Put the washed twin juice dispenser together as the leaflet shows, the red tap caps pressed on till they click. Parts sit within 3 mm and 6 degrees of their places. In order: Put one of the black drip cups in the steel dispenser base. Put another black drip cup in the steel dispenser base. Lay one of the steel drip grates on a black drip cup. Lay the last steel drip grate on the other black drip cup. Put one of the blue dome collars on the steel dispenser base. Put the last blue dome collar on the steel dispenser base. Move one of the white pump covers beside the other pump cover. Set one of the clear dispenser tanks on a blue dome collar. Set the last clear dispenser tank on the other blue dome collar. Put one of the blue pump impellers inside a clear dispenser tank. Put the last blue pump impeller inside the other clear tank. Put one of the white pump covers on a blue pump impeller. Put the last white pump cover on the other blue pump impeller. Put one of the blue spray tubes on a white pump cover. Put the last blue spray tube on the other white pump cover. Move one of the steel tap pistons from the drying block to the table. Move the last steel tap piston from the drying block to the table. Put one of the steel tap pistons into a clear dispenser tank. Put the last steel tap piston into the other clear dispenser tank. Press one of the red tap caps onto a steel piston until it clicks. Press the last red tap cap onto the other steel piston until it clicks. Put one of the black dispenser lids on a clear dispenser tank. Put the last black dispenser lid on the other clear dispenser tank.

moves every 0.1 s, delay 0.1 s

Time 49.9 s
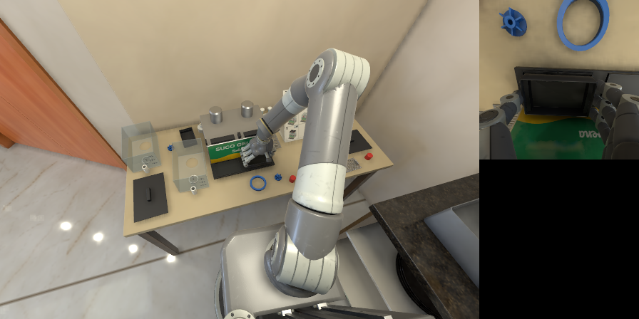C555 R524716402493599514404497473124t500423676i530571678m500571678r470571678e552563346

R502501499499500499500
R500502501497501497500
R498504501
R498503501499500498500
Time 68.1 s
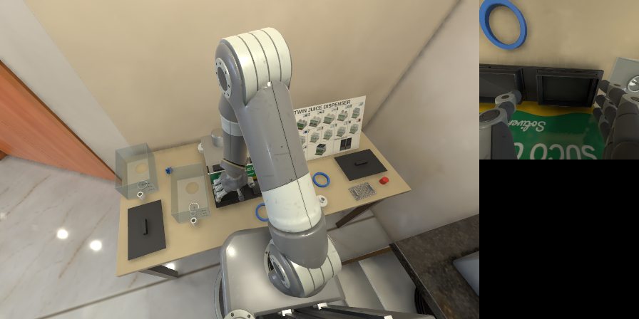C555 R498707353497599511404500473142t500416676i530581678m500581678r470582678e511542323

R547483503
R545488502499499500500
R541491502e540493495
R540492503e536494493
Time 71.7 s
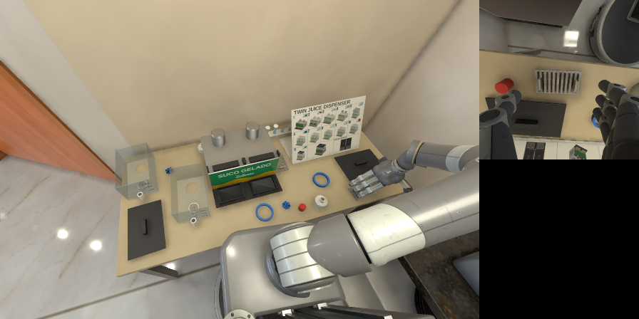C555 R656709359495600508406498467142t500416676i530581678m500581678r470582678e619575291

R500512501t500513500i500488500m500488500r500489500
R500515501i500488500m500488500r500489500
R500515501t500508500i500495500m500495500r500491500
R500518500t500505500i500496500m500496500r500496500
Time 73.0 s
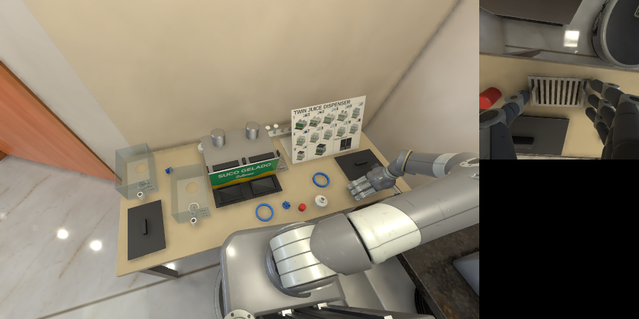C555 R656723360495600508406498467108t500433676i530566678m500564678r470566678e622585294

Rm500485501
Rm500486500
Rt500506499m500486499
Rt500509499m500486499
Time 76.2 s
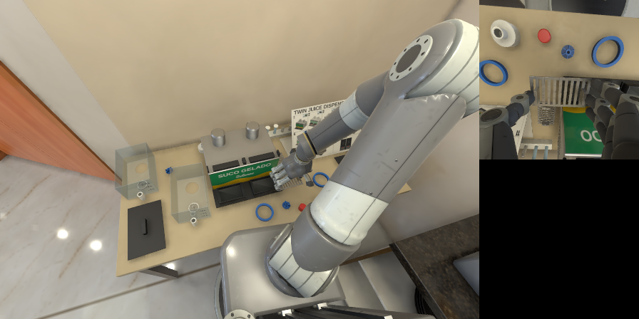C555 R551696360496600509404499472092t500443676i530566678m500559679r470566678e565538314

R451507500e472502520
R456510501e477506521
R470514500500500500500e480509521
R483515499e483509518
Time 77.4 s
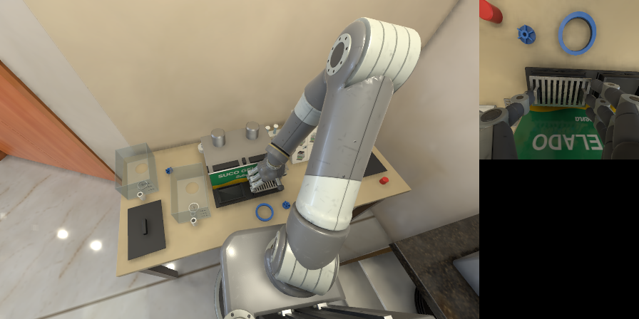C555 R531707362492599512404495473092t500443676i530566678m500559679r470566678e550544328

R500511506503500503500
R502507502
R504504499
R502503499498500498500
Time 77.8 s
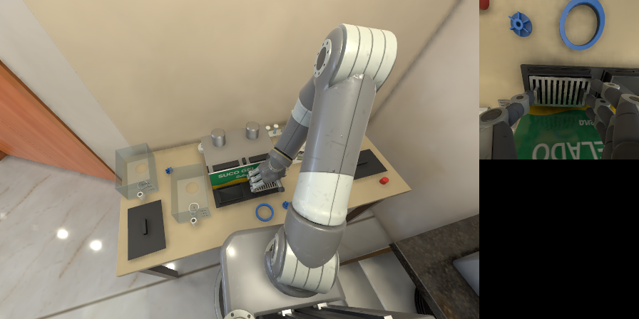C555 R532710364489598514404493472092t500443676i530566678m500559679r470566678e547546332

R499503501496500496500
R498502502496500496500
R498501501498500497500
R499501500
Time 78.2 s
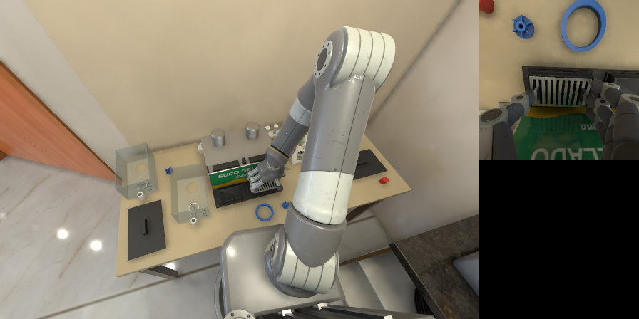C555 R531712364494599509404497473092t500443676i530566678m500559679r470566678e547548334

hold
R500500500499500500500
hold
hold
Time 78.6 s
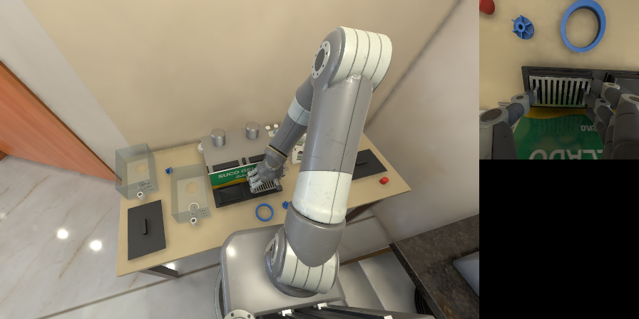C555 R531712364495600508404497473092t500443676i530566678m500559679r470566678e548548334

Rt500497500m500486500
Rt500499500m500495500
Ri500501500m500501500r500501500
Rt500501500i500503500m500504500r500503500
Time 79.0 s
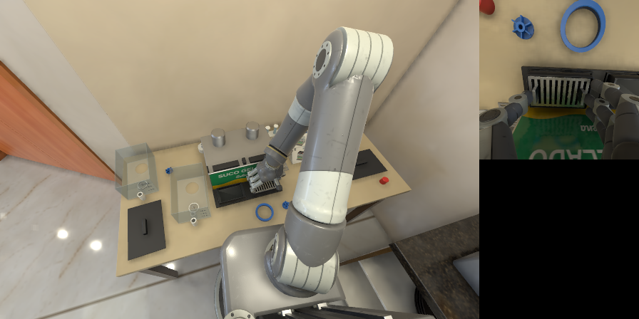C555 R531712364495600508404497473095t500440676i530566678m500558679r470567678e548548334

Ri500502500m500504500r500502500
Ri500499500r500499500
Ri500497500r500497500
Rt500499500r500497500
Rt500496500m500503500
Rt500494500
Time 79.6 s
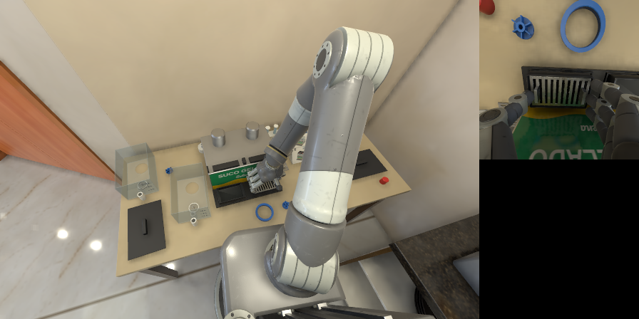C555 R531712364495599508404497473100t500439676i530566678m500562679r470566678e548548334

Rt500494500m500503500
R500498500t500494500i500501500m500503500r500501500
R500489500
R501478500500501500500m500502499
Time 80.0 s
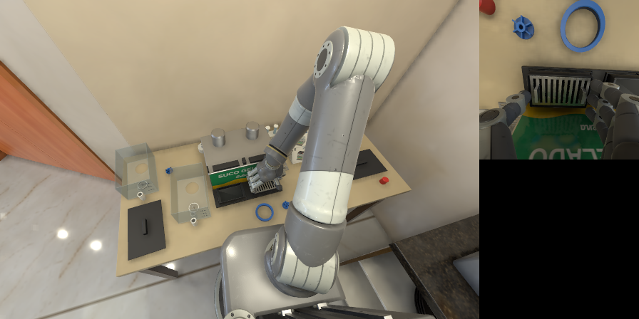C555 R531710364495600508404497473110t500433676i530566678m500566679r470566678e550547332

R502465499500503500500
R502456497500506500500
R503450496500512500500
R505449495499517501500
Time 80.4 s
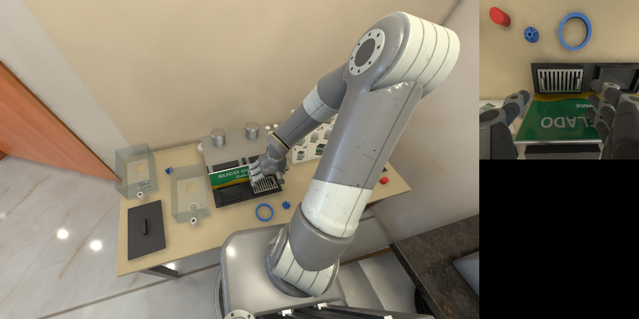C555 R532691363496599510401498483111t500432676i530566678m500567678r470566678e557536314

R507452495499522501500
R509457495499527500500
R508464495499529500500
R508470495500529501500
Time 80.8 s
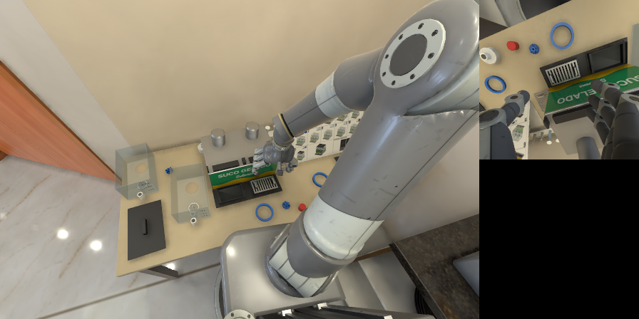C555 R536671361500599510402498522112t500432676i530566678m500567678r470566678e550526294

R509475497500529500500
R509479498499529500500
R507483499499528500500
R507485500500528500500
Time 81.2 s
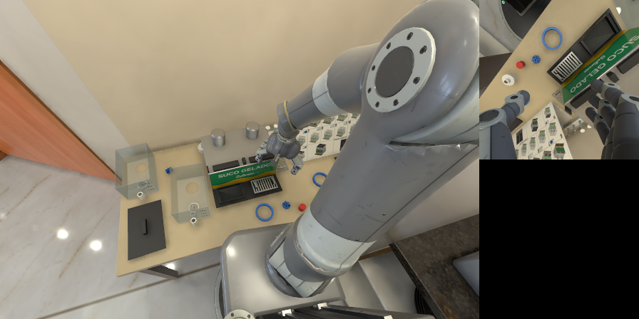C555 R540662359504600509422497562112t500432676i530566678m500567678r470566678e541523284

R508486501500529500500
R508488502499528500500
R507491503499528500500
R507492504500528500500
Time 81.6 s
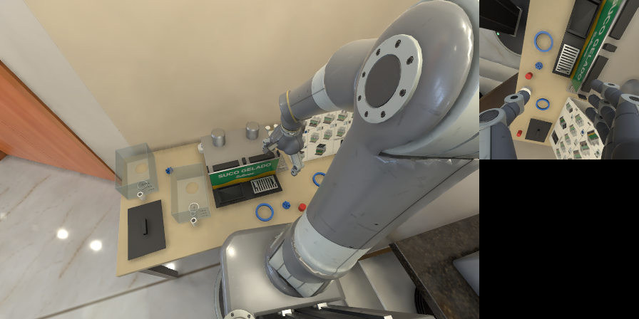C555 R543656360507600506457498590112t500432676i530566678m500567678r470566678e539522282

R507493505500528500500
R506494506500528499500
R506495506500529499500
R506496507500529500500
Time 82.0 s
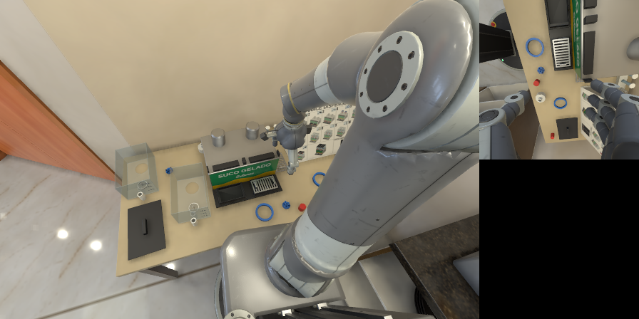C555 R546653362510599502501498600112t500432676i530566678m500567678r470566678e540523284

R505497508500528500500
R506497510500528500500
R505498511500528500500
R505499511500528500500e513505515
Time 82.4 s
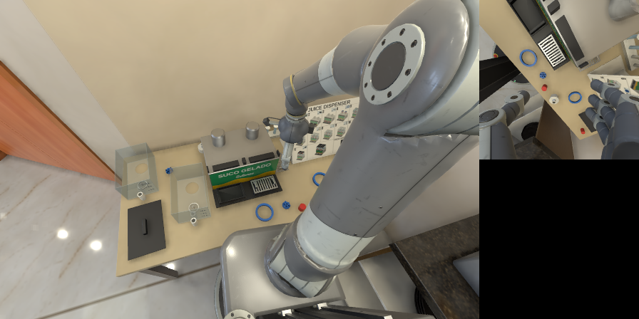C555 R549652367510600498544498590112t500432676i530566678m500567678r470566678e544524289

R504500512500528500500
R505500513500529500500
R504501514500528500500
R504502515500528500500
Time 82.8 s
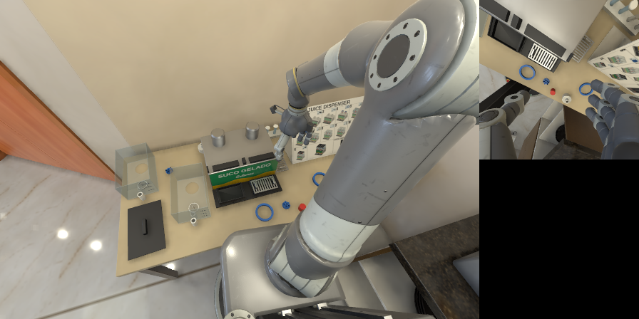C555 R551652372507599493578498562112t500432676i530566678m500567678r470566678e549526296

R504502516500529500500
R503503517500528500500
R503504518500528500500
R503504518500528500500
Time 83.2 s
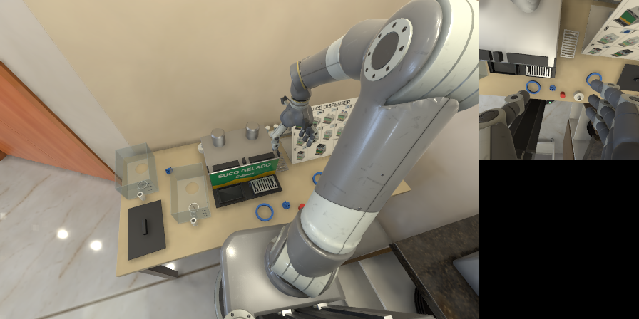C555 R552654380504599490598498522112t500432676i530566678m500567678r470566678e552530305

R503504519500528500500
R503505520500529500500
R502506522500529500500e507511518
R502507522500528500500
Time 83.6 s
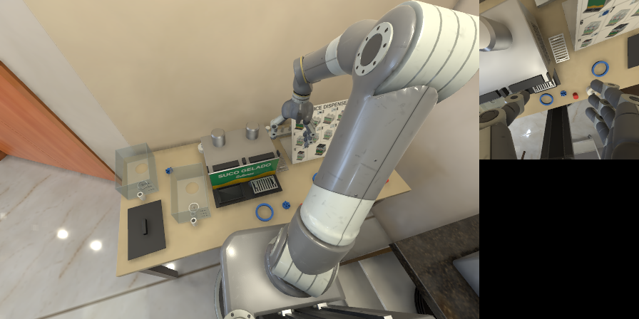C555 R553656389499599489597498477112t500432676i530566678m500567678r470566678e554534313

R502507523501528500500
R501508524501528500500
R501509525500528500500
R501510526500528500500
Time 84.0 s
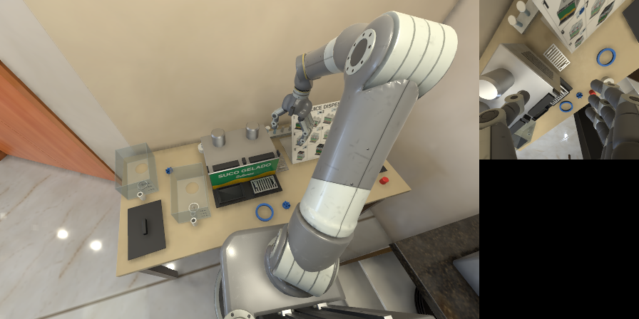C555 R554660400494599490578498437112t500432676i530566678m500567678r470566678e555540322

R500512527501528500500
R500513527501529499500e501515519
R500515528501528499500
R500518527501526500500
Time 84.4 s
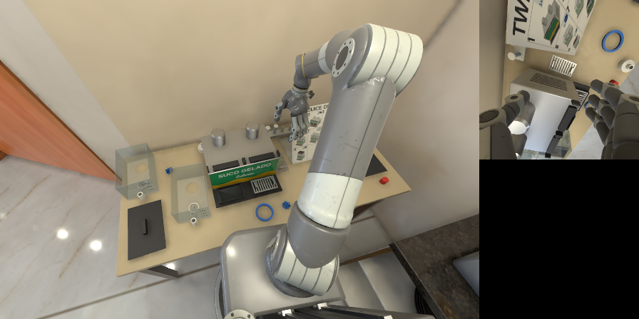C555 R554666412491599493543498410112t500432676i530566678m500567678r470566678e555547332

R500519520500519500500
R500517512500511500500
R500510506501506500500
hold
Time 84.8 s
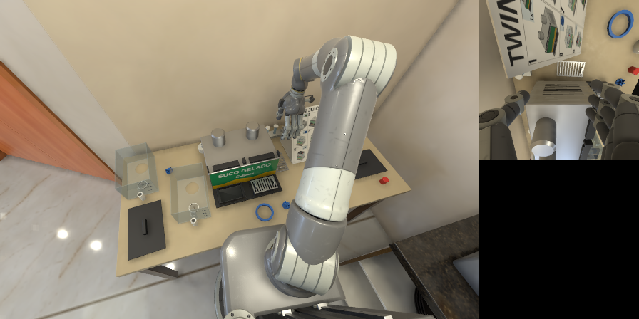C555 R553673419490599495523498403112t500432676i530566678m500567678r470566678e554553337

R500500499
hold
B499500500
B490500500
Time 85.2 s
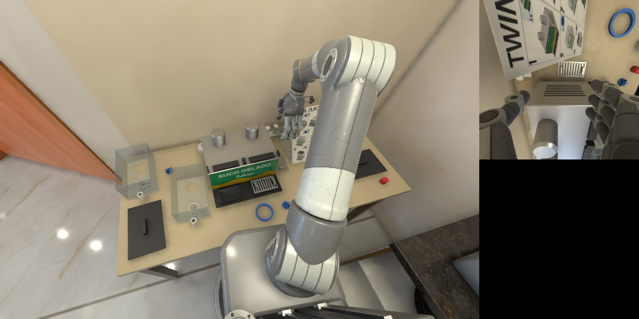C555 R553673419490599496523498403112t500432676i530566678m500567678r470566678e554553337

B476500500
B466500500
B466500500
B477500500
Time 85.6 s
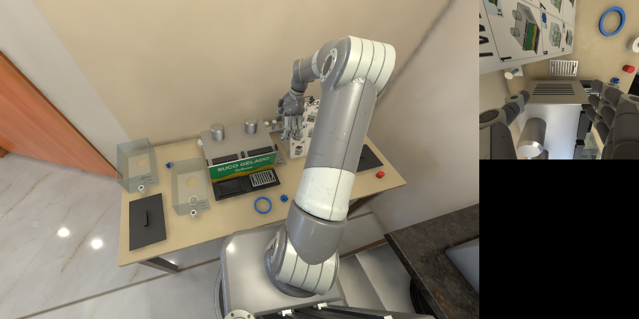C555 R553672419490599496523498403112t500432676i530566678m500567678r470566678e554553338

hold
hold
hold
hold
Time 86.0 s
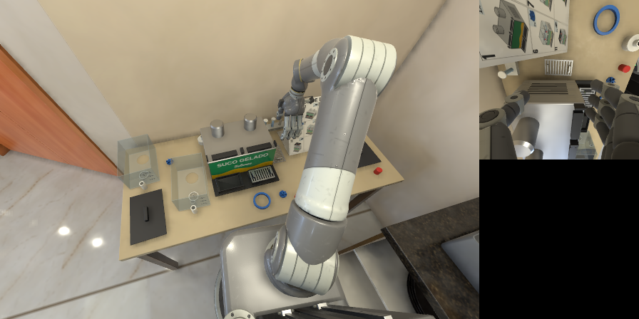C555 R553673419490599496523498403112t500432676i530566678m500567678r470566678e554553337

hold
hold
R500506500
R500511499
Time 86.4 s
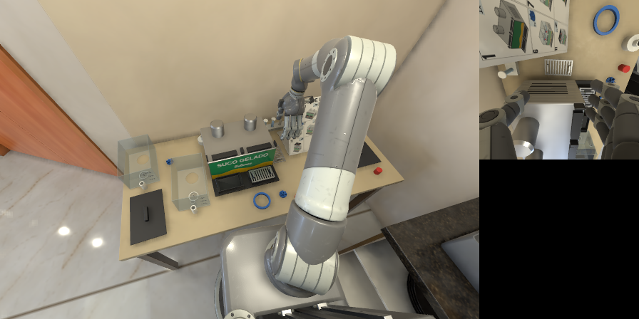C555 R554674419490599496523498403112t500432676i530566678m500567678r470566678e554553338

R500515499
R500517500
R499517500
R500518500
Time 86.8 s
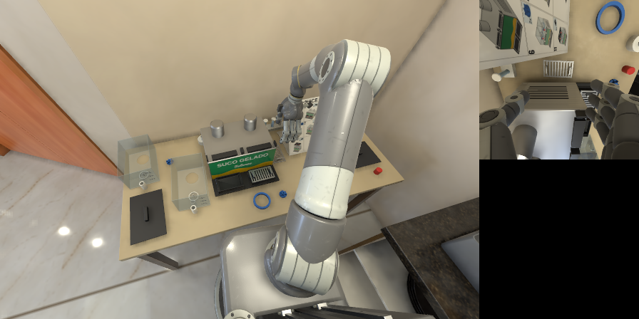C555 R553681419490599496523498403112t500432676i530566678m500567678r470566678e554556340

R500518500
R500518500
R500519499
R500518500
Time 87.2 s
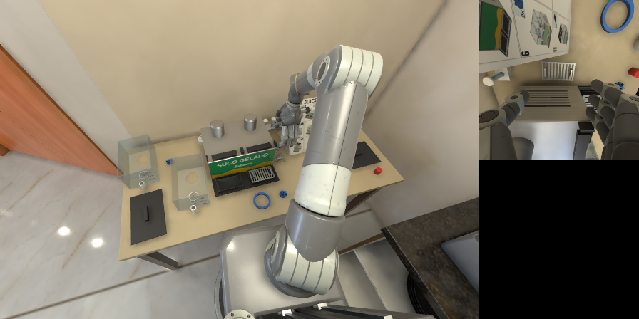C555 R553689419490599496523498403112t500432676i530566678m500567678r470566678e555560343

R500518500
R500518500e504510506
R500518500e504510506
R500518500e502510506
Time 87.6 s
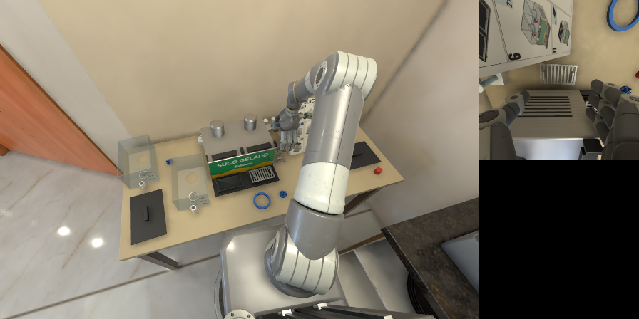C555 R553698419490599495523498403112t500432676i530566678m500567678r470566678e556565346

R500518500e501510506
R500519500e502510506
R500518500e502510506
R500518500e501511506
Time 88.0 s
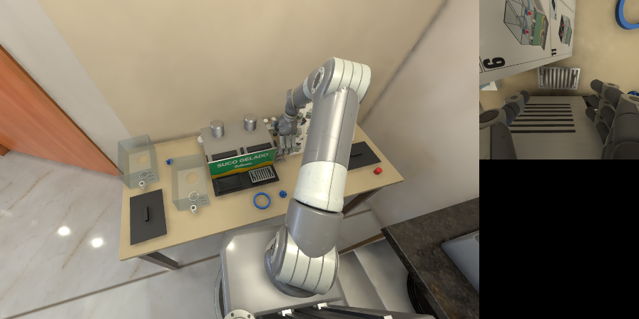C555 R553706419490599496523498403112t500432676i530566678m500567678r470566678e557570349

R500518500e501511506
R500518499e501511506
R500518500e501511505
R500518500e501512506
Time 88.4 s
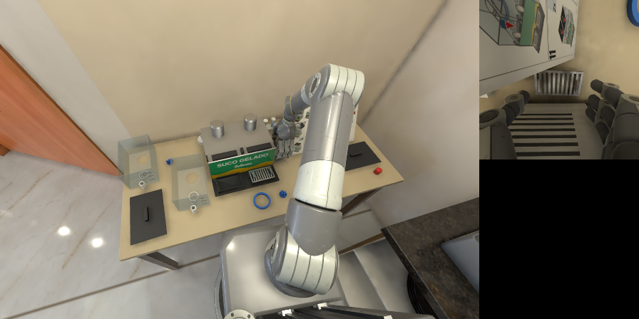C555 R553714419490599495523498403112t500432676i530566678m500567678r470566678e557575352

R500518500e501511505
R500517499e501511505
R500513500e501509504
R500509500e500506503
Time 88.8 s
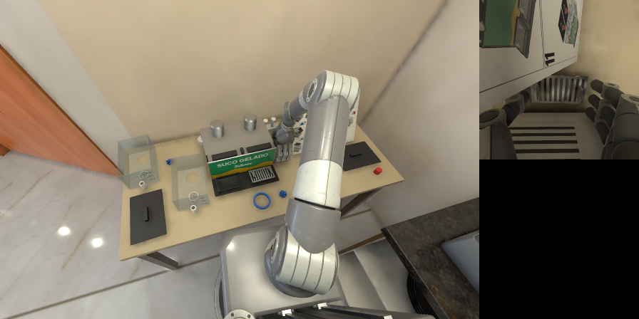C555 R553722419490599496523498403112t500432676i530566678m500567678r470566678e558580354

R500505500e500503501
Re500501500
hold
hold
Rt500507500m500485501
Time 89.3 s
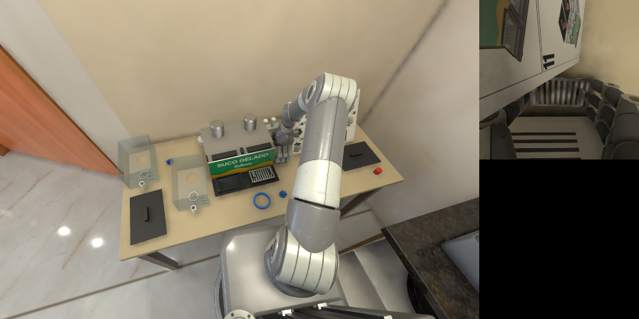C555 R553723419490599496523498403112t500432676i530566678m500567678r470566678e558581355

hold
Rm500485501
Rt500503500m500486500
Rt500508499m500486499
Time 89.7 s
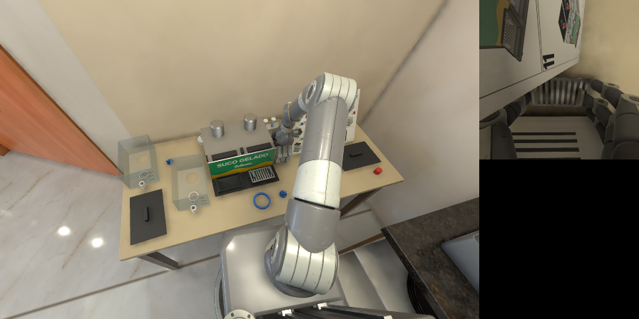C555 R553723419490599496523498403095t500436676i530566678m500554679r470566678e558581355

Rt500510499m500487499
Rt500513499
Rt500516499
Rt500518500
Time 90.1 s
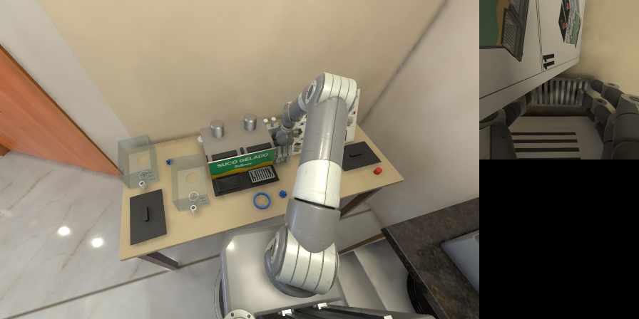C555 R553723419490599496523498403093t500438675i530566678m500554679r470566678e558581355

Rt500519500
hold
hold
R500491500
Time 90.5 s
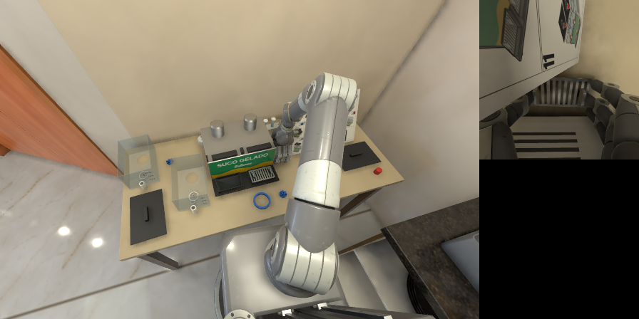C555 R553723419490599496523498403092t500443676i530566678m500558679r470566678e558581355

R500482500
R500476500
R500476500
R500475500
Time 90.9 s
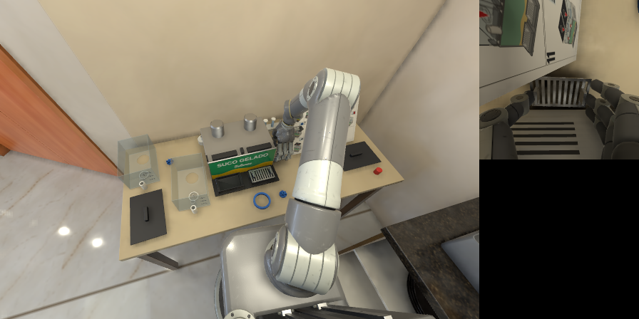C555 R553715419490599496523498403092t500443676i530566678m500559679r470566678e557575352

R500476500e501486492
R500476500e501486492
R500476500e499486492
R500476500e498486492
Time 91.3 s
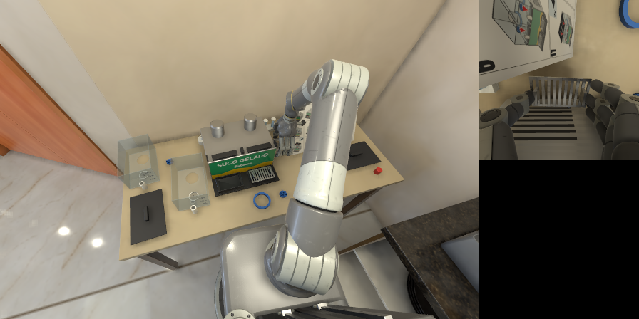C555 R553704419490599496523498403092t500443676i530566678m500559679r470566678e556568348

R500476500e498487492
R500475500e498487491
R500476500e498488491
R500476500e498488492
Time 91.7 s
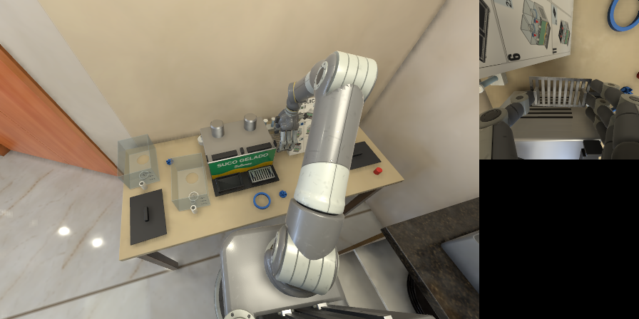C555 R553693419490599496523499403092t500443676i530566678m500559679r470566678e555562344

R500476500e498488492
R500476500e498489492
R500476500e498489491
R500475499500499500500e498489491
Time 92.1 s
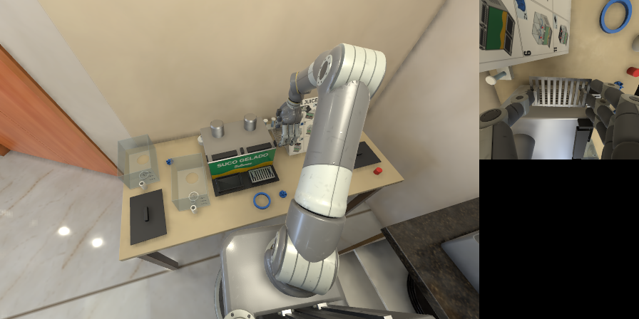C555 R553682419490599496523498403092t500443676i530566678m500559679r470566678e555556340

R499473496500497500500e498487489
R497473485499490500500
R496475475500483500500
R495480467500477500500
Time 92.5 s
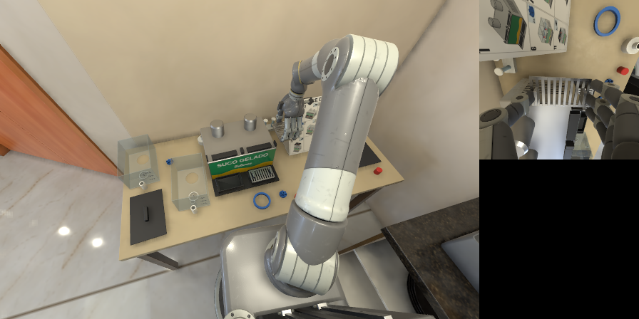C555 R552671414491599495534498406092t500443676i530566678m500559679r470566678e554548332

R495486463499472500500
R493492463499471500500
R493495463499471500500
R492496464499471500500e501486479
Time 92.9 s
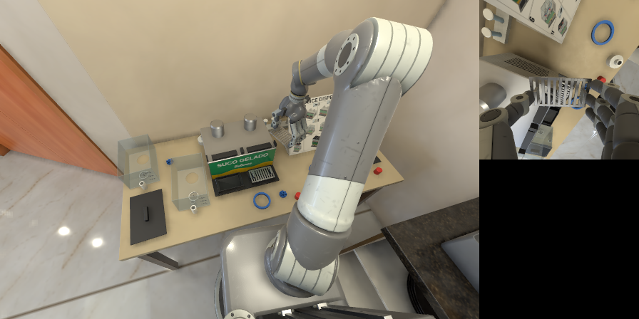C555 R550665398494599492570498428092t500443676i530566678m500559679r470566678e553539321

R492498467499472500500
R492500469499472500500
R491501470499471500500
R490501471499471500500
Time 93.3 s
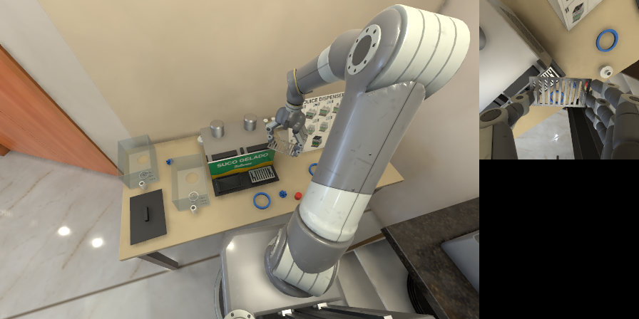C555 R546665383498599490594498466092t500443676i530566678m500559679r470566678e552533312

R491502472499472500500
R490503474499472500500
R489503476500472500500
R489504477500471500500
